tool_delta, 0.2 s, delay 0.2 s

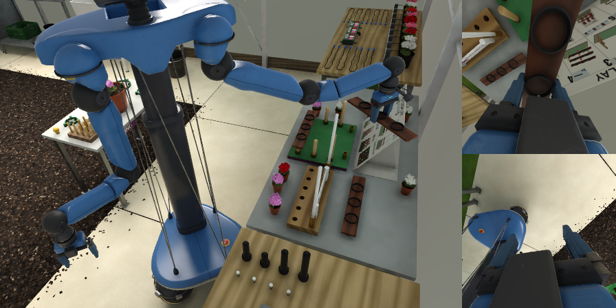R -643 1031 627, 0 100 0, -93 0 -36, 94. L 555 792 1078, 0 100 0, 91 0 42, 55. Base. Camera 1097, -5 66 75, 100 8 0

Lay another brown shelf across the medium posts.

R500500500 L510501503500500504490 B500500500
